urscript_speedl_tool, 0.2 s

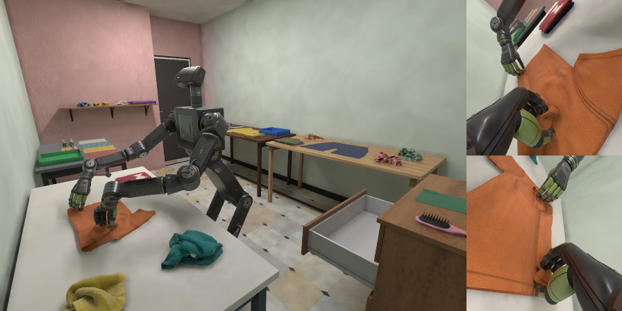R -806 563 1070, -28 94 -21, 41 -8 -91, 36, tips 15 21 124, 21 73 125, 4 73 125, -12 73 122, -28 75 109. L -557 558 883, -11 99 -9, 68 1 -74, 37, tips 15 -21 124, 21 -72 125, 4 -73 125, -12 -73 122, -28 -75 109. Base. Camera 1370, -1 27 96, 100 2 0

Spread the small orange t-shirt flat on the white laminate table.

speedl(in_tool([-0.012, -0.002, -0.024, 0.00, 0.00, 0.00]), a=5) # right
rq_move(159) # right
set_thumb([0.000, 0.000, 0.000]) # right
set_index([0.000, 0.000, 0.000]) # right
set_middle([0.000, 0.000, 0.000]) # right
set_ring([0.000, 0.000, 0.000]) # right
set_little([0.000, 0.000, 0.000]) # right
speedl(in_tool([-0.004, 0.006, -0.031, 0.00, 0.00, 0.00]), a=5) # left
rq_move(157) # left
set_thumb([0.000, 0.000, 0.000]) # left
set_index([0.000, 0.000, 0.000]) # left
set_middle([0.000, 0.000, 0.000]) # left
set_ring([0.000, 0.000, 0.000]) # left
set_little([0.000, 0.000, 0.000]) # left
set_base([0.000, 0.000, 0.00])
